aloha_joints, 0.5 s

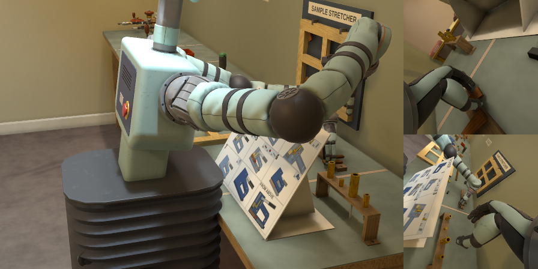R joints 59 96 -25 114 146 -85 3, 428 -281 323, -1 0 -100, 50 87 0, 44, tips 13 11 105, 17 67 105, 3 68 105. L joints 69 17 -35 45 113 -97 -52, 583 31 29, 3 -4 -100, 27 96 -3, 32, tips 13 -17 105, 18 -62 105, 3 -61 105. Torso joints 213. Base. Camera -216 -1226 693, 27 89 -37, 96 -29 0
[1.208, 0.297, -0.609, 0.778, 1.964, -1.696, -0.903, 0.39, 0.013, -0.017, 0.105, 0.018, -0.062, 0.105, 0.003, -0.061, 0.105, 1.032, 1.683, -0.438, 1.982, 2.555, -1.479, 0.057, 0.55, 0.013, 0.011, 0.105, 0.017, 0.067, 0.105, 0.003, 0.068, 0.105, 0.213, 0.000, 0.000, 0.000]

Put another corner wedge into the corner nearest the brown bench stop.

[1.203, 0.288, -0.610, 0.759, 1.950, -1.681, -0.928, 0.28, 0.013, -0.023, 0.105, 0.018, -0.058, 0.105, 0.003, -0.056, 0.105, 1.031, 1.683, -0.438, 1.983, 2.555, -1.478, 0.057, 0.55, 0.013, 0.011, 0.105, 0.017, 0.068, 0.105, 0.003, 0.068, 0.105, 0.213, 0.000, 0.000, 0.000]
